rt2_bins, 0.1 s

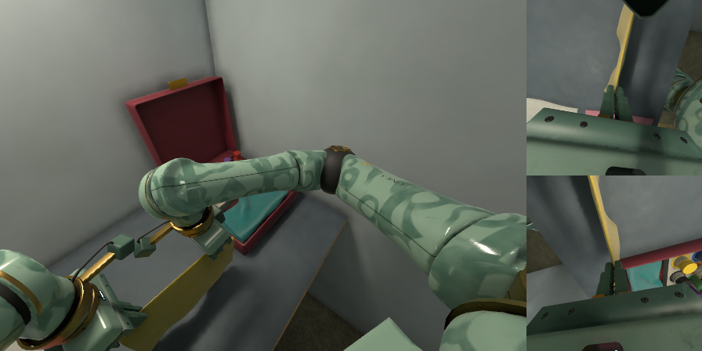R 398 -35 154, 8 -11 -99, 91 41 2, 4. L 332 118 155, 12 -20 -97, -91 -40 -3, 4. Camera 150 -36 564, 68 -32 -66, -43 -90 0

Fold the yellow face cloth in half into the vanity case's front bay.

0 134 127 136 128 127 129 252 133 127 136 129 126 129 252
